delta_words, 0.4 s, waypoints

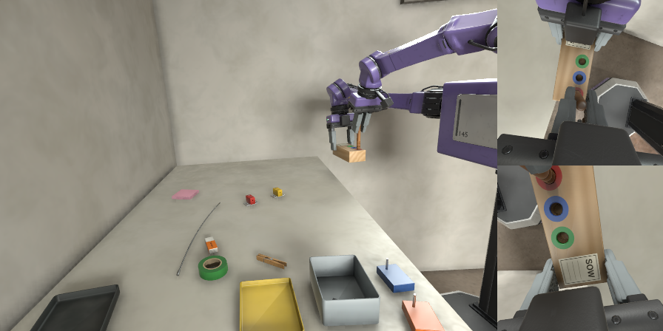R 342 245 1077, 2 98 -17, -99 0 -14, 59. L 369 163 980, -6 92 38, 99 1 13, 15. Base. Camera 378, -2 26 96, 100 8 0

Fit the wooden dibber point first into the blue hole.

R up 1 cw 1 close 10 L up 1 tipaway 0 open 11
